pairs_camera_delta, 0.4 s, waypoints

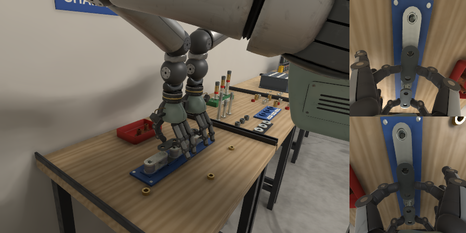R 56 60 818, -6 93 36, 80 26 -55, 27, tips 0 -25 130, 23 79 145, 0 19 131, -23 78 145. L -17 89 728, -6 93 36, -79 -27 55, 27, tips 0 25 130, 23 -89 140, 0 -19 131, -23 -78 144. Base. Camera 415, 6 -93 -36

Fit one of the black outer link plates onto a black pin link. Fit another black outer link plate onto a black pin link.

R: position x=+1 y=+15 z=+7 rotation rx=-0.1 ry=+0.2 rz=+0.5 grip=-14 thumb thumb_x=+0 thumb_y=+11 thumb_z=-6 index index_x=+0 index_y=+0 index_z=+0 middle middle_x=+0 middle_y=-16 middle_z=-8 | L: position x=+0 y=+16 z=+5 grip=-15 thumb thumb_x=+0 thumb_y=-11 thumb_z=-6 index index_x=+0 index_y=+0 index_z=+0 middle middle_x=+0 middle_y=+17 middle_z=-9 ring ring_x=+0 ring_y=+0 ring_z=+0 | base forward=+0 left=+0 turn_left=+0.0
